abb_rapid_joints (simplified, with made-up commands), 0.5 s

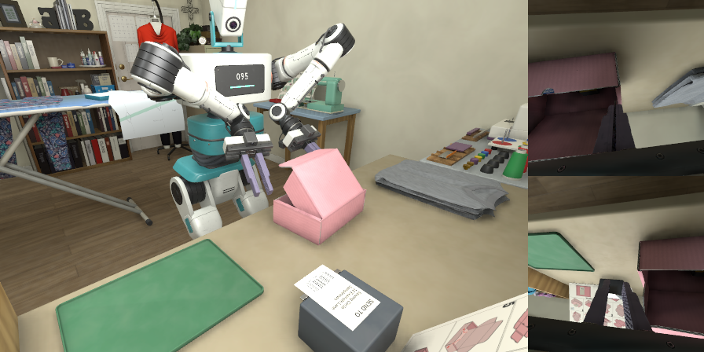R joints 104 25 -123 137 -141 102 135, 454 -174 891, 77 -27 -57, 32 95 -3, 24. L joints 116 5 -134 130 -141 84 146, 479 85 885, 84 7 -54, -10 99 -2, 2. Torso joints 302. Base. Camera 944 -595 1213, -69 60 -40, 66 75 0
T_ROB_R: MoveAbsJ [103.6,24.6,-123.4,136.8,-141.1,102.0,135.1], v10, fine, tool0;
T_ROB_R: g_MoveTo 24.1;
T_ROB_L: MoveAbsJ [115.6,5.1,-134.3,130.0,-140.7,84.0,145.9], v10, fine, tool0;
T_ROB_L: g_MoveTo 2.0;
Set_torso [302.2];
Set_base [0.0,0.0,0.0];

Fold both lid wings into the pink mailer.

T_ROB_R: MoveAbsJ [124.3,40.5,-120.9,131.0,-111.7,74.2,70.5], v200, fine, tool0;
T_ROB_L: MoveAbsJ [115.7,5.3,-134.2,130.0,-140.7,83.8,145.9], v10, fine, tool0;
T_ROB_L: g_MoveTo 0.0;
